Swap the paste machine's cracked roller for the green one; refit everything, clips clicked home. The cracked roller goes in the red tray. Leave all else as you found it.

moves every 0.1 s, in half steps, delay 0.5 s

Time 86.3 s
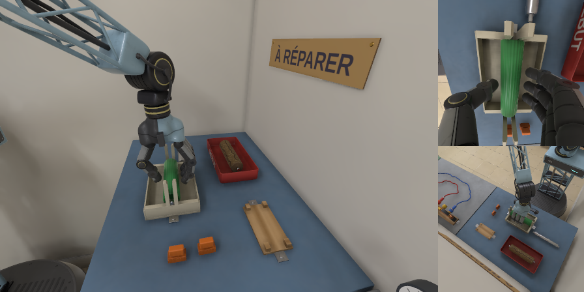C527 R468582370507600501597493522053t500461675i530537678m500537678r470537678e401460286

R493488604500500503500e539512571
R495498605500500503500e541516574
R492506605500500503500e541520577
R492512605500500503500e537522579
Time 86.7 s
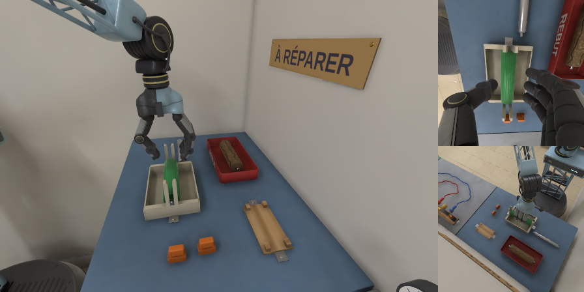C527 R467566378507600501597493522054t500460675i530538678m500538678r470538678e399454290

R493528599e536530577
R495542592501500502500e538536573
R497560571501500502500e535540559
R497570547e531540542
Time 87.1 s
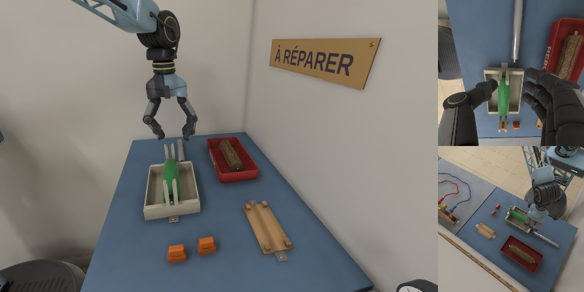C527 R466563399505600500597495522054t500460675i530538678m500538678r470538678e406455305

R496562522e521534522
R499546508
R500524500
hold
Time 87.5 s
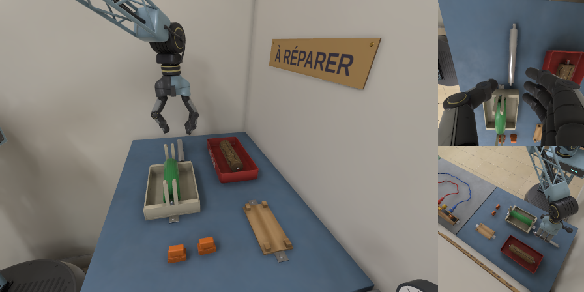C527 R465568421502600500598498522054t500460675i530538678m500538678r470538678e415462322

R500500497
hold
R500504500t500501500i500498500m500498500r500499500
R499518498t500504500i500495500m500495500r500495500
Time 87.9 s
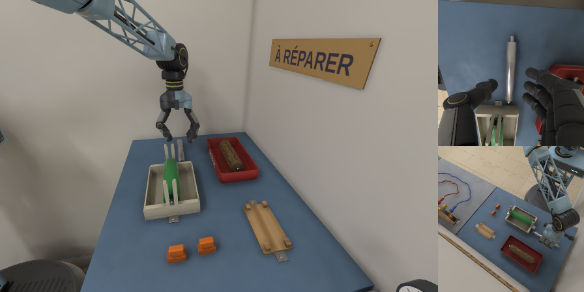C527 R465581427502600500598498522054t500460675i530538678m500538678r470538678e420469329

R500532497500500503500i500495500
R500538497t500504500i500495500m500495500r500495500
R502538499t500504500r500496500e513524501
R499534498t500502500m500499500r500499500
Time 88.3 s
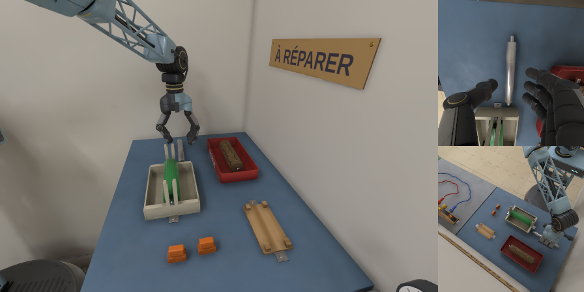C527 R465582427502600500598498522054t500460675i530538678m500538678r470538678e420469329

R500528500t500512498i500494499m500494499r500494499
R498514501t500501500i500499500m500499500r500499500
R498504501t500506499i500496499m500496499r500496499
Rt500497501i500502500m500502500r500502500
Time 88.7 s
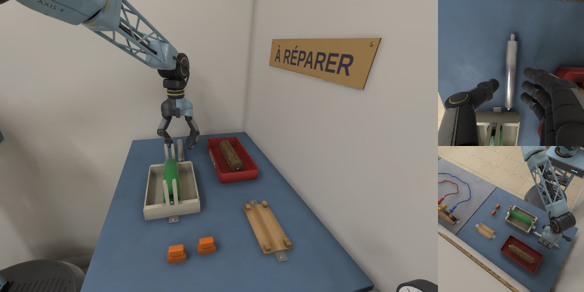C527 R465588427501600500598499522046t500463675i530533678m500533678r470533678e422472329

hold
R500500500t500499501i500499501m500500501r500500501
R500502500t500503501i500496501m500497501r500497501
R502504499
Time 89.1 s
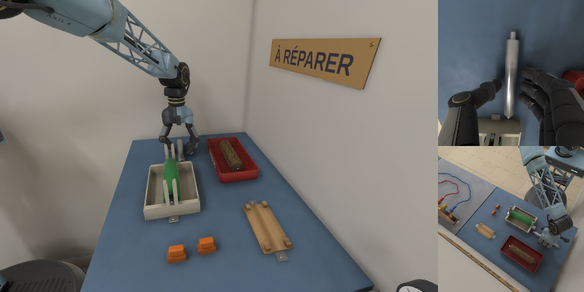C527 R465593427501600500598499522035t500470675i530529678m500529678r470529677e424475330

Rt500505500i500494500m500495500r500495500
Rt500505500i500494500m500494500r500495500
R500502500t500505500i500494500r500495500
Rt500505500i500494500m500495500r500495500
Rt500505500i500494500m500495500r500495500
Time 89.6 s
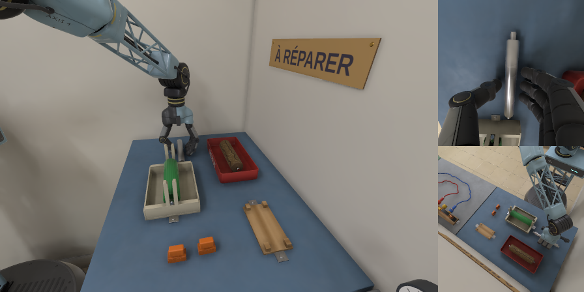C527 R465594427501600500598499522035t500470676i530527678m500528678r470528678e424475330

Rt500501500i500499500m500495500r500495500
Ri500499499m500495500r500495500
Rt500507498i500495498m500497499r500497499
Rt500519493i500488496m500491497r500492497
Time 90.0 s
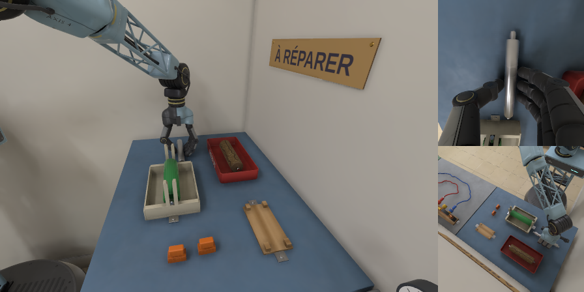C527 R465594427501600500598499522025t500474676i530521679m500523678r470523678e424475330

Rt500531486i500483494m500486494r500487494
Rt500534483i500481493m500483493r500484493
hold
hold
R500496500t500532484
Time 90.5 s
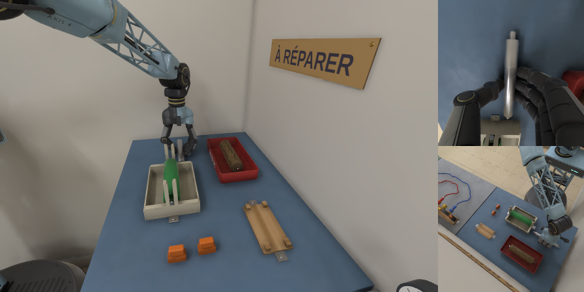C527 R465594427501600500598499522021t500475676i530519678m500519679r470519678e424475330

R500478500
R500452500e489478491
R499422496e480464482
R501404487e472452478
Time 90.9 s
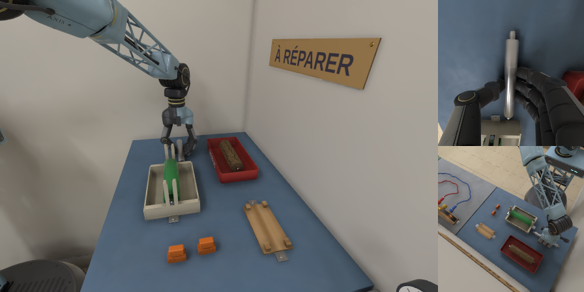C527 R465594427501600500598499522017t500477675i530518678m500518678r470518678e424476330

R501396474e468448469
R503398460e463448460
R504408440e462452448
R505422425e460456438
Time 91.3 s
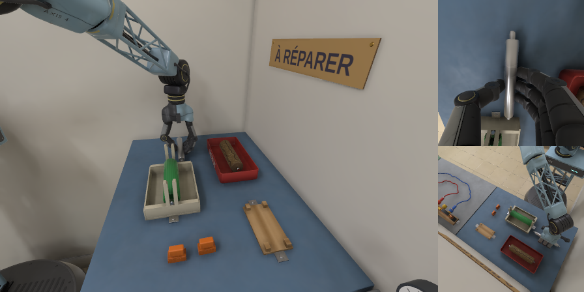C527 R465590427501600500598499522017t500477675i530518678m500518678r470518678e422473329

R506442409e460464431
R508460398e459472426
R507476391e461480422
R506488389e462486424
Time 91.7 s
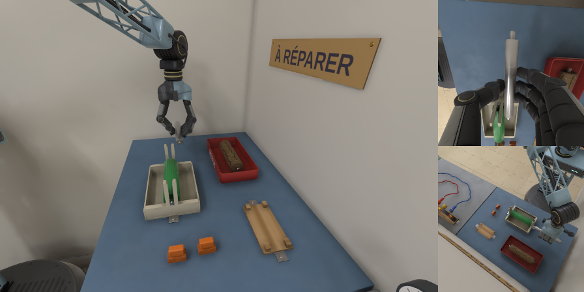C527 R465569422502600500598498522017t500477675i530518678m500518678r470518678e416463323

R507498391e462490427
R507506394e465496431
R506522406e475504442
R504540428e487512455
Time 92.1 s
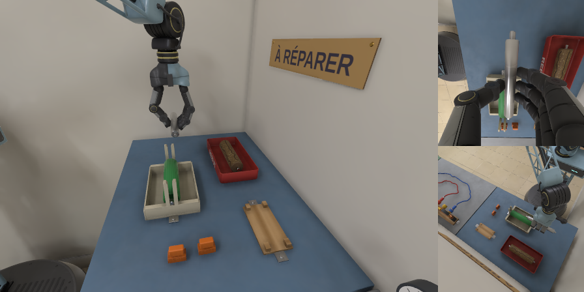C527 R466556404502600500598498522017t500477675i530518678m500518678r470518678e407454308

R504548458e501518474
R502542482e507516490
R499526496
hold
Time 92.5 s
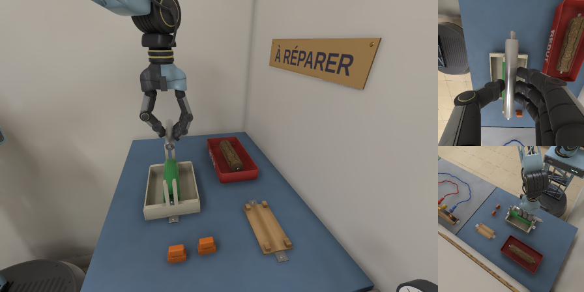C527 R467555380501600500598499522017t500477675i530518678m500518678r470518678e398452292

hold
hold
R503504500
R504512499
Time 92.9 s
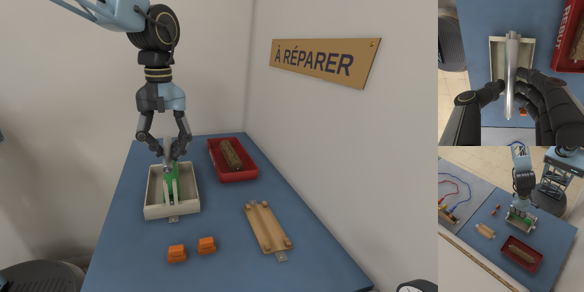C527 R468564370501600500598499522017t500477675i530518678m500518678r470518678e397456286

R503518500
R500518500
R498518501
R500520500
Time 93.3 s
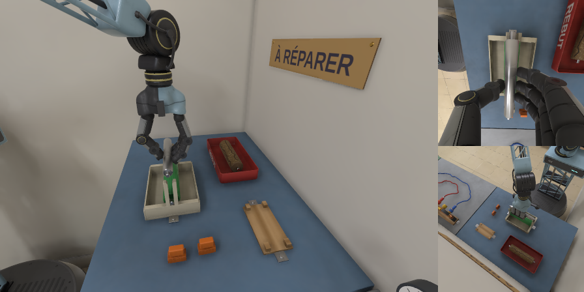C527 R468565370501600500598499522017t500477675i530518678m500518678r470518678e398456286

R500526500e510514497
R500530500e512518496
R500528500e512516499
R500522500
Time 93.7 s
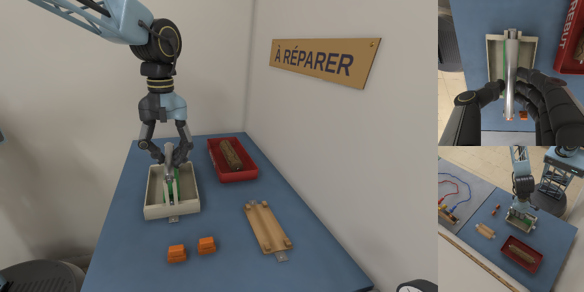C527 R468569369501600500598499522017t500477675i530518678m500518678r470518678e399457286

R498512501t500532485m500482492r500483493
hold
hold
hold
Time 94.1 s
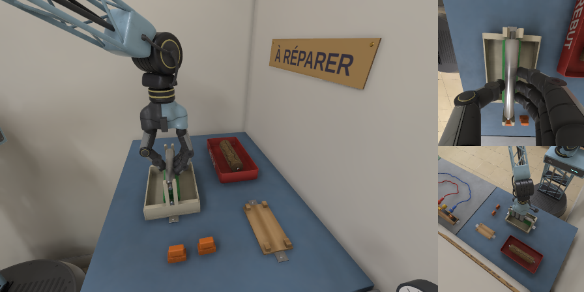C527 R469575369501600500598499522017t500477675i530518678m500518678r470518678e401460286

R500500500t500521491i500494498m500487495r500494498
Rt500505502i500511503m500507503r500511504
Rt500471509i500556505m500531506r500558505
Rt500449507i500586492m500564502r500587492
Rt500434498i500588478m500563498r500588477
